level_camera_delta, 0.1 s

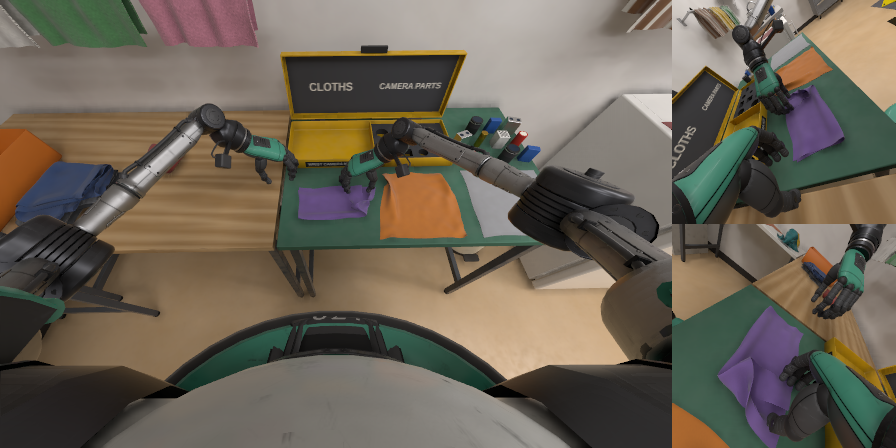R 70 549 443, 1 100 -1, -100 1 3, 47, tips 15 16 124, 21 78 125, 4 78 125, -13 78 122, -27 80 110. L -161 487 433, 1 100 1, -96 2 -27, 48, tips 15 -16 124, 21 -78 125, 4 -79 125, -13 -79 122, -28 -81 109. Base. Head 0 57. Camera 567, 0 87 50, 100 0 0

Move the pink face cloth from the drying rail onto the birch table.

R498500500500500500491t500505500i500495500m500495500r500495500l500497500 L500500500500500500501t500501500m500500500r500500500l500500500 E501500
